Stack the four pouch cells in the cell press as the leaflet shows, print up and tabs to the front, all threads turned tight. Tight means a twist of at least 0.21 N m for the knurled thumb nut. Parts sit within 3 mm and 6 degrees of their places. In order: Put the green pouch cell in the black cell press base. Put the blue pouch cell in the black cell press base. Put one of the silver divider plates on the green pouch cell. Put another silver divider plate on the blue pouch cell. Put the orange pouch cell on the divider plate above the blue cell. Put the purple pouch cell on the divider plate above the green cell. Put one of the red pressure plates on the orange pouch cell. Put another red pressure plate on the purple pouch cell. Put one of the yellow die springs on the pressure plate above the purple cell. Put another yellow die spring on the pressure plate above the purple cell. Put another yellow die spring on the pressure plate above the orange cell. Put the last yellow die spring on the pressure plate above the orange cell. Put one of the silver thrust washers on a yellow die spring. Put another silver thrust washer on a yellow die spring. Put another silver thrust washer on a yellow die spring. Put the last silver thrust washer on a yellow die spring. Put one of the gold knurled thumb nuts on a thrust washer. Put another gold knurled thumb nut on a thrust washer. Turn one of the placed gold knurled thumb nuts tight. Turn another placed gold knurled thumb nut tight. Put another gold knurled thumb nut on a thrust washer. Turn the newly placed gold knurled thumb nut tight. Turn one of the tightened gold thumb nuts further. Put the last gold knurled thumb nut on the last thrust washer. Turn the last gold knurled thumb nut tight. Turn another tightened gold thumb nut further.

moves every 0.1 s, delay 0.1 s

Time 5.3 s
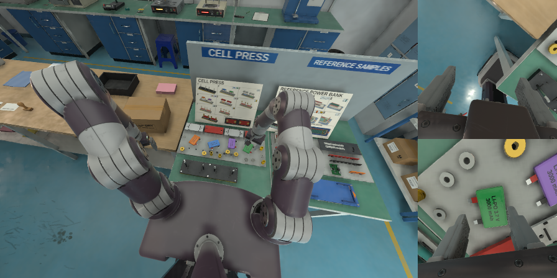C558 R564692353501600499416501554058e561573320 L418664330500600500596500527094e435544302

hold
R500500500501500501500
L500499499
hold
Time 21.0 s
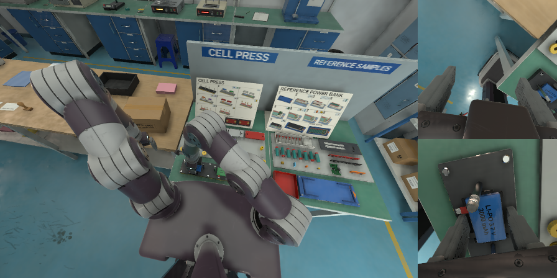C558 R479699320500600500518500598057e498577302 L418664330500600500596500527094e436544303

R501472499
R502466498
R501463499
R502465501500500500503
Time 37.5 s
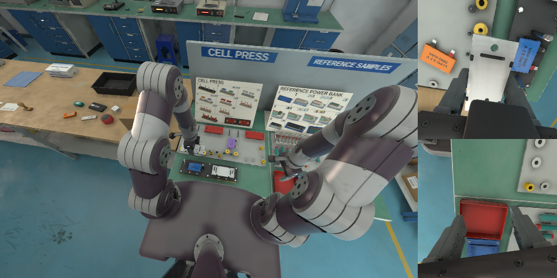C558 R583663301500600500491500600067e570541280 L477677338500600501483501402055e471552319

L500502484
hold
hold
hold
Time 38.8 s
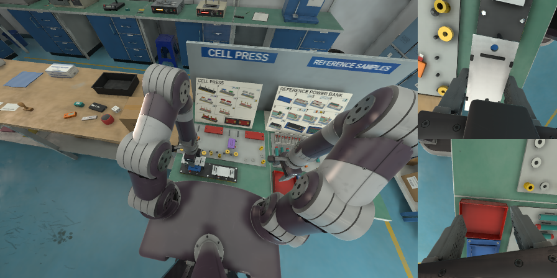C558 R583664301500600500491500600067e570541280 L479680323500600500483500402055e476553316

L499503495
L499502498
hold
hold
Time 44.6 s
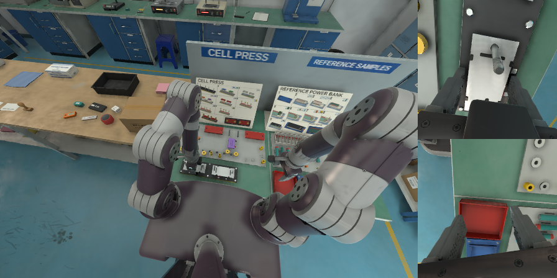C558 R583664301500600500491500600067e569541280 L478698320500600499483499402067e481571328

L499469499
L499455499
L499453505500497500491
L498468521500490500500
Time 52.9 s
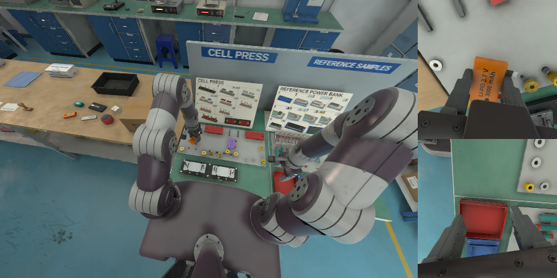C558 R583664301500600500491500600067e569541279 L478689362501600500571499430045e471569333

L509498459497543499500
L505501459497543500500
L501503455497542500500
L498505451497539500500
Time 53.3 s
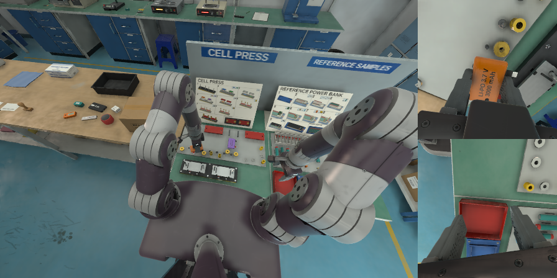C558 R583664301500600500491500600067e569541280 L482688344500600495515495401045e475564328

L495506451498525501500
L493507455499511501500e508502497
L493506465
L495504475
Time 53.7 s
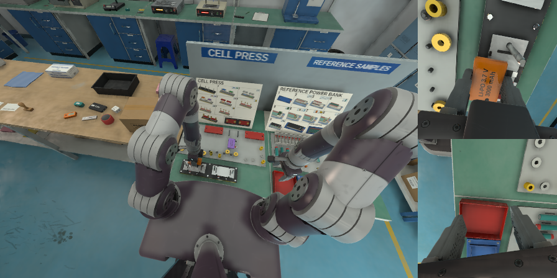C558 R583664301500600500491500600067e570542280 L480692324497600493483493402045e479564325

L496502487
L498500496
Le500499505
hold
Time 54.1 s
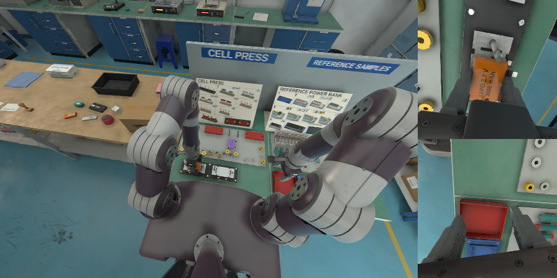C558 R583664301500600500491500600067e570542280 L479692320497600493483493402045e480565324

L500499499
L500500499
L501504498
L502508498499500499500
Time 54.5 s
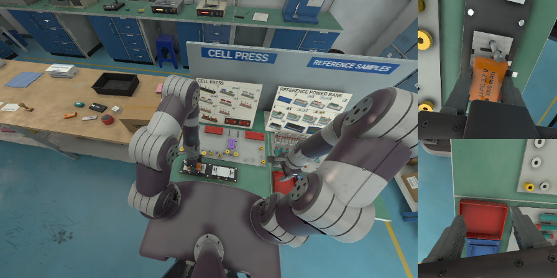C558 R583664301500600500491500600067e570542280 L479693320497600493483493402045e480565325

L502508499
Re500500499 L500506500e503507506
L500503500
L500501501501500500500
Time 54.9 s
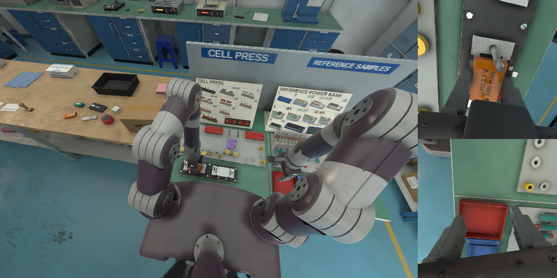C558 R583665301500600500491500600067e570542280 L479696320498600492483492402045e482569327

L500501500504500499500
L499502499507500498500
L499502499505500498500
hold
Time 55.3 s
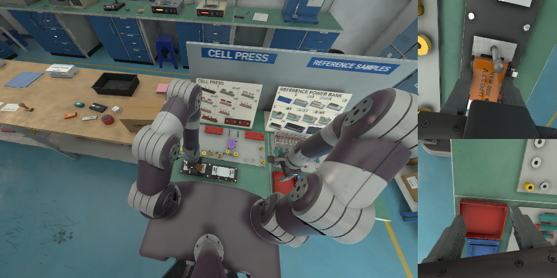C558 R583665301500600500491500600067e570542280 L479697320500600499483499401045e482570327

hold
L499499500
hold
hold
hold
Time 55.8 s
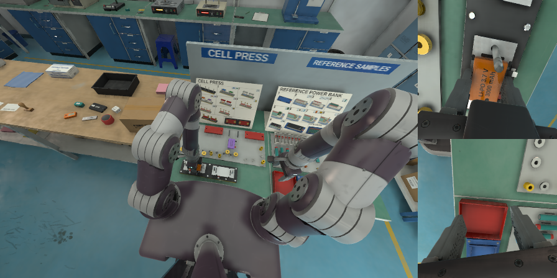C558 R583665301500600500491500600067e570542280 L479697320500600499483499401045e481570327

L500500499500500500512
hold
hold
hold
hold
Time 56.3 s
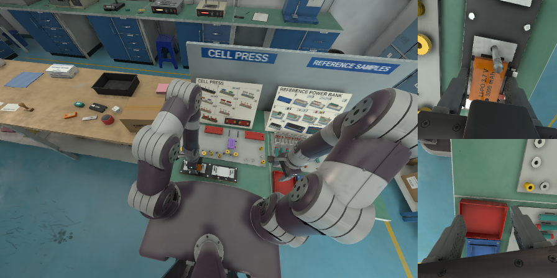C558 R583665301500600500491500600067e570542280 L479697320500600499483499401057e482570327

hold
hold
L499488498
L499475498
L500462498
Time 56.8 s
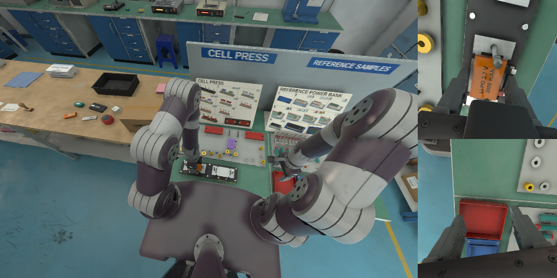C558 R583665301500600500491500600067e570542280 L479694320500600499483499401057e481568326

L501456500
L507467504500497500500
L514483510500493500500
L516492513499492500500
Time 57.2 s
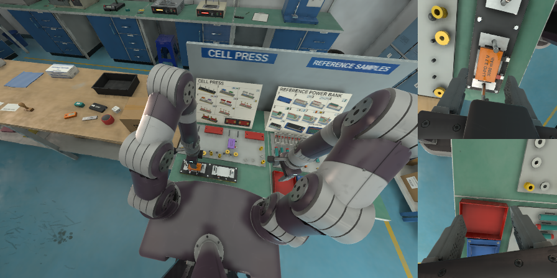C558 R583664301500600500491500600067e570542281 L482679322500600500487500401057e478552316

L511497508499495500500
L504499502
Le505498509
Le505498509
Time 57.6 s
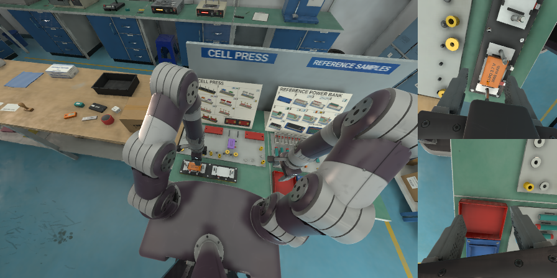C558 R583665301500600500491500600067e570542280 L486678324500600499493499400057e480551314

Le505498509
hold
hold
L501500501500499500500
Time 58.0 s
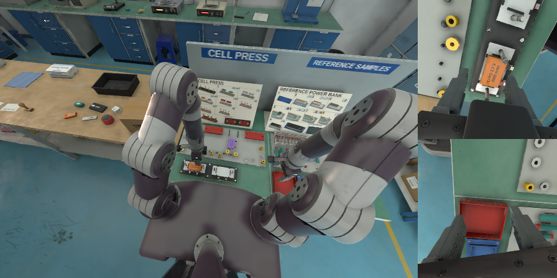C558 R583665301500600500491500600067e570542280 L486678325500600499493499400057e480551314

L512500508500494500500
L525500517501486500500
L537503527501475500500
L545508534500465499500
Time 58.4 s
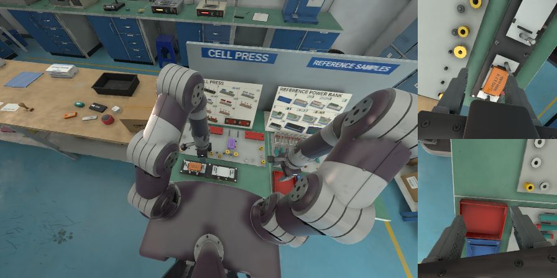C558 R583665301500600500491500600067e570542280 L494678330499600500508500400057e484552315

L548512536500458499500
L549515536501454499500
L549516536501452499500
L548516536501453499500
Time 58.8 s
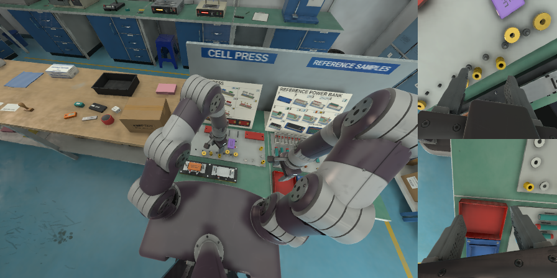C558 R583665301500600500491500600067e570542280 L514684346499600500566501425057e494562319

L546518534501459499500
L541519530501466498500
L531516523501477498500
L521512516501487499500
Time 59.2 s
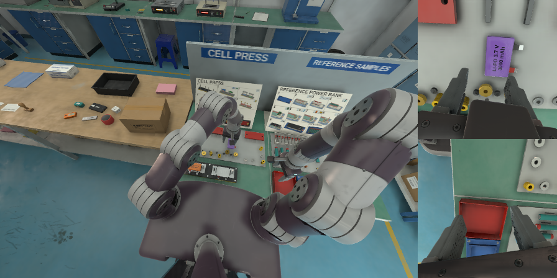C558 R583665301500600500491500600067e569542280 L533692360499600499596501473057e504579324

L510506508501494499500
hold
hold
L499500499
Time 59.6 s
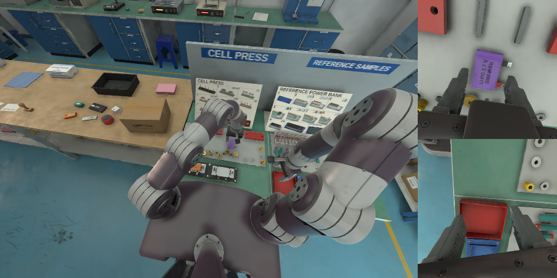C558 R583665301500600500491500600067e569542280 L537695363499600500598501481057e507586326

hold
L499501498500500499500
L498504498
L497507498
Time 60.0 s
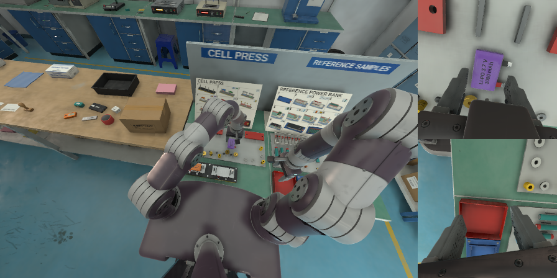C558 R583665301500600500491500600067e569542280 L537696363500600500598500481057e506587326

L498510498
L499512498
L499512499
L499508500
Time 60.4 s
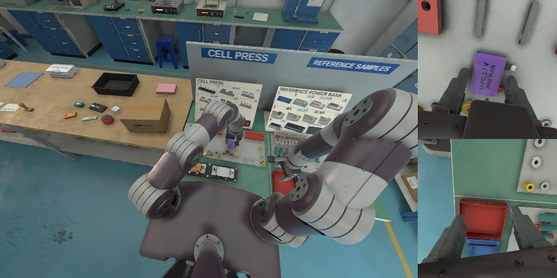C558 R583665301500600500491500600067e569542280 L537701362500600500598500481057e507590326

L499505499
L499502499
hold
hold
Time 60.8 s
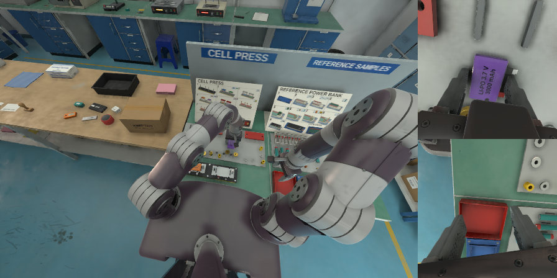C558 R583665301500600500491500600067e569542280 L537703362500600500598500481057e507592327

L499499499500501499486
hold
L499499499500500500500
L499499499500500500496
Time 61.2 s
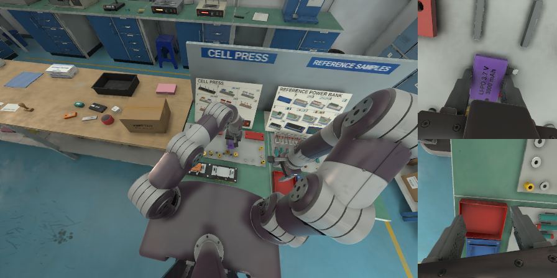C558 R583665301500600500491500600067e569542280 L537703362501600500598499481045e507592327

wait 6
L498499499
hold
hold
hold
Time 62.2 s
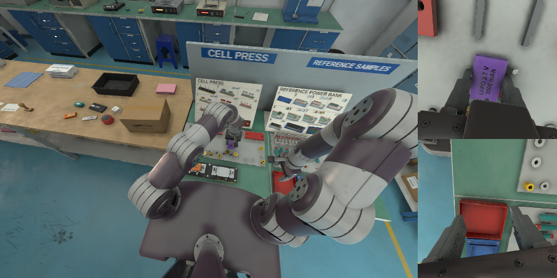C558 R583665301500600500491500600067e569542280 L537703362501600500598499481045e507592327

L499493499
L499487499
L499482499
L498478497500502500500
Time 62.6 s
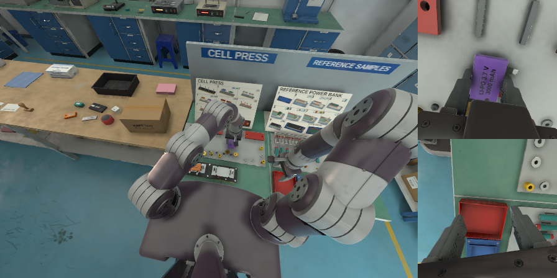C558 R583665301500600500491500600067e569542280 L537700362501600500598499481045e507590327

L492477487500512500500
L487478476499524500500
L484484470498534500500
L484491468497540500500
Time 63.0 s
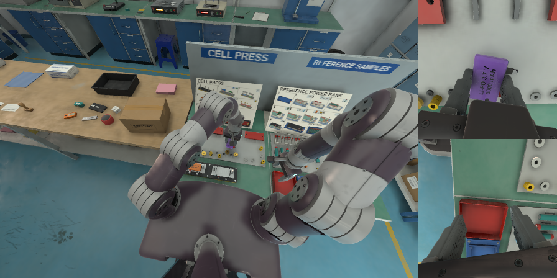C558 R583665301500600500491500600067e569542280 L533690355501600500590498457045e505579323

L485496469497542500500
L486499470497543500500
L487500469498543501500
L488501467498543501500
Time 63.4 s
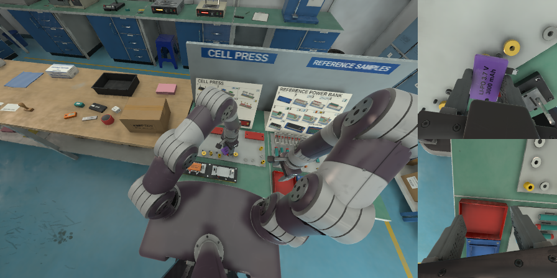C558 R583665301500600500491500600067e570542280 L527689342500600495546496411045e503571319

L488502463498542502500
L488504460498539502500
L490505457498526501500
L492506458499511500500
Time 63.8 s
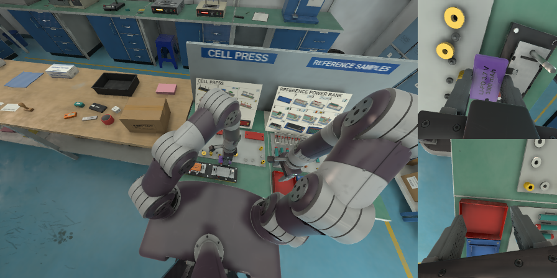C558 R583665301500600500491500600067e570542280 L522690326495600494489494401045e506568313

L493505466
L495503476
L497501487
hold
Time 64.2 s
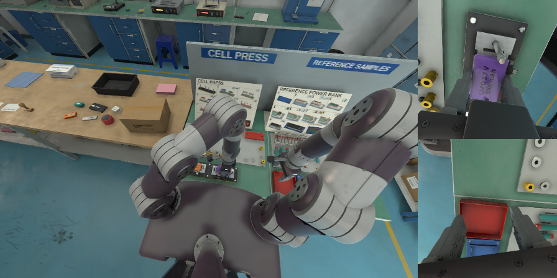C558 R583665301500600500491500600067e570542280 L520693313494600494483493402045e509567307

hold
hold
hold
hold
L498503499
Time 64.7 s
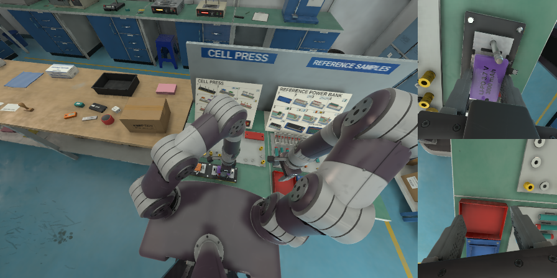C558 R583665301500600500491500600067e570542280 L520693313494600494483493402045e510567306

L497507499499500501500
L497507499
Re500500499 L499505499500501500500e505505504
L500503499
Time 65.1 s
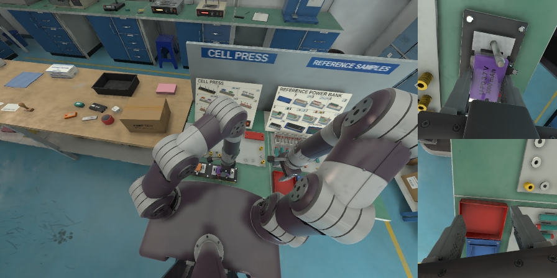C558 R583665301500600500491500600067e569542280 L519695313493600493484492402045e510569307

L501501499500500499500
L500501499499499497500
L499501501500500495500
L499501501504500496500
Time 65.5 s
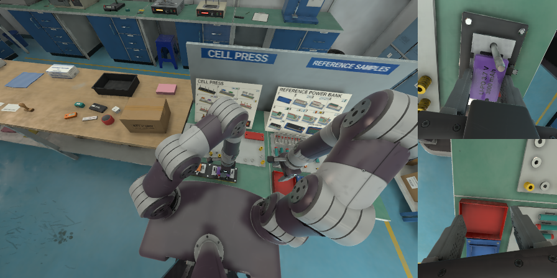C558 R583665301500600500491500600067e569543280 L520697313495600492483492402045e511571308

L499502499507500498500
hold
hold
L499500499500500500500
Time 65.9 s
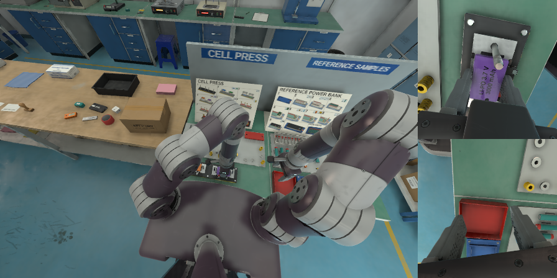C558 R583665301500600500491500600067e569543280 L520697313500600499483499401045e512570308

hold
hold
L499500499500500500512
hold
hold
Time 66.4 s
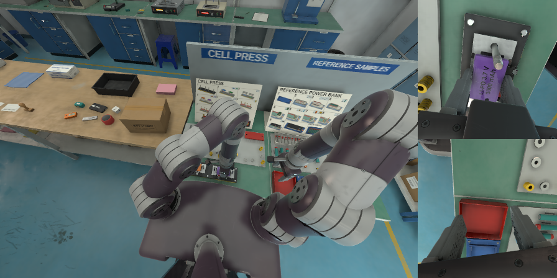C558 R583665301500600500491500600067e569543280 L520697313500600499483499402048e512570307

hold
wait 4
L498500500
hold
hold
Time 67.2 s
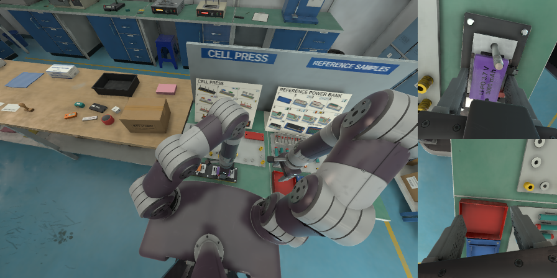C558 R583665301500600500491500600067e569543280 L520698313500600499483499402057e512571307

hold
L499488500
L499474500
L498462499
L497457501500500500511
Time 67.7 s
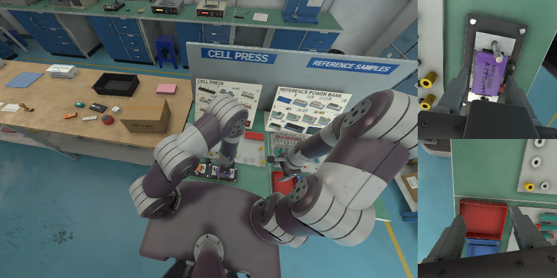C558 R583665301500600500491500600067e569543280 L520692313500600499483499402057e510566306

L495465516
L493479533
L491495548500500501500
L490506557
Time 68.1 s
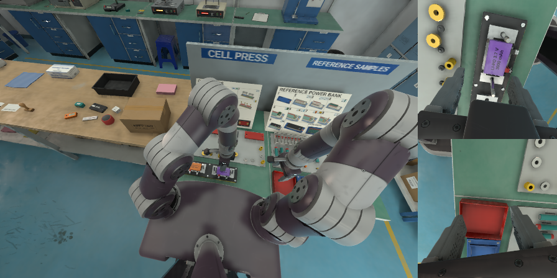C558 R583665301500600500491500600067e570543281 L519678321500600499483499402068e501554306

L489511560
L489512560
L489512559502499500500
L489513558
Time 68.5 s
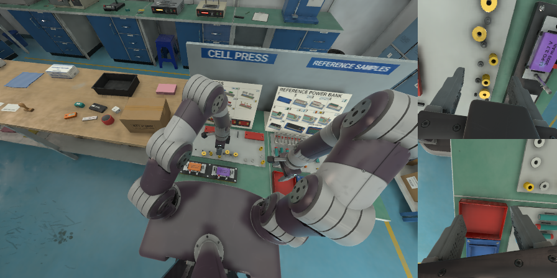C558 R583665301500600500491500600067e569543280 L515682346500600498483498402068e495563320

L489514559
L489515559502500500500
L490516555
L491517548
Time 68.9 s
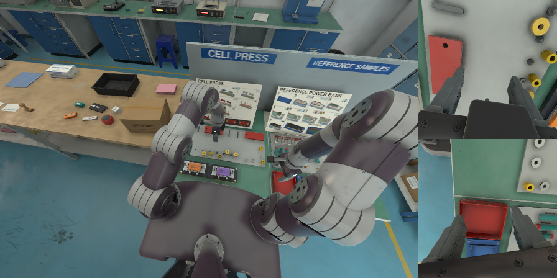C558 R583665301500600500491500600067e569542280 L511688371500600499483499401068e491576332

L493515536
L495511524
L497506512
hold
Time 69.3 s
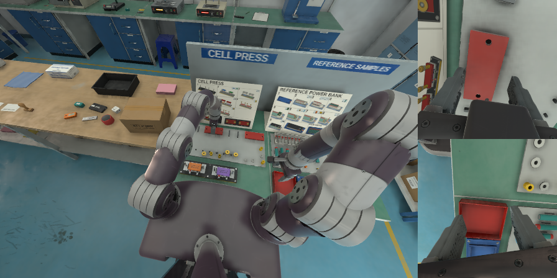C558 R583665301500600500491500600067e570542279 L508695387500600499483499401068e488591339

hold
hold
hold
hold
